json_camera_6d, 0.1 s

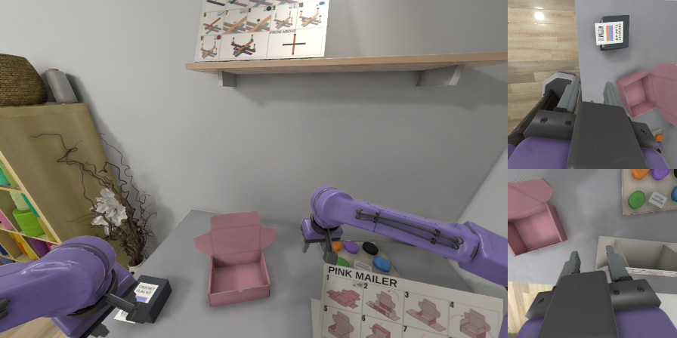R 187 242 529, 3 76 65, 100 -5 2, 51. L -291 303 357, -20 77 60, 43 -48 76, 47. Base. Camera 1539, 0 -91 -42
{"right": {"position": [0.187, 0.242, 0.529], "rotation": [-0.050, -0.646, 0.762, 0.998, -0.055, 0.019], "gripper": 0.051}, "left": {"position": [-0.291, 0.303, 0.357], "rotation": [-0.881, -0.410, 0.236, 0.429, -0.484, 0.763], "gripper": 0.047}, "base": [0.000, 0.000, 0.000]}

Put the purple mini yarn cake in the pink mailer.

{"right": {"position": [0.229, 0.243, 0.579], "rotation": [0.054, -0.685, 0.727, 0.995, -0.021, -0.093], "gripper": 0.054}, "left": {"position": [-0.290, 0.303, 0.358], "rotation": [-0.881, -0.411, 0.236, 0.429, -0.483, 0.763], "gripper": 0.047}, "base": [0.000, 0.000, -0.001]}
